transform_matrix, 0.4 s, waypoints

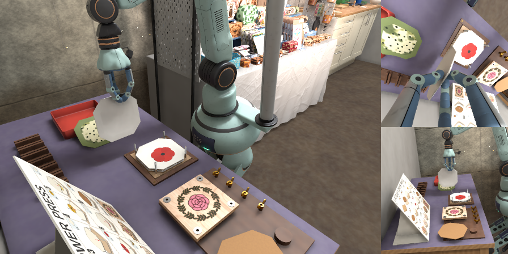R 384 -19 210, 1 14 -99, 1 99 14, 1, tips 0 -9 147, 6 5 146, -6 5 146. Base. Camera 689 650 560, -56 -62 -54, -75 66 1
matrix: -1.000 0.010 0.012 0.384 0.011 0.990 0.144 -0.019 -0.011 0.144 -0.990 0.210; gripper: 0.001; thumb: 0.000 -0.009 0.147; index: 0.006 0.005 0.146; middle: -0.006 0.005 0.146
base: 0.000 0.000 0.000

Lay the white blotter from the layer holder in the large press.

matrix: -1.000 0.006 0.003 0.306 0.007 0.923 0.384 0.037 0.000 0.384 -0.923 0.197; gripper: 0.000; thumb: 0.000 0.001 0.142; index: -0.004 -0.002 0.140; middle: 0.003 -0.002 0.140
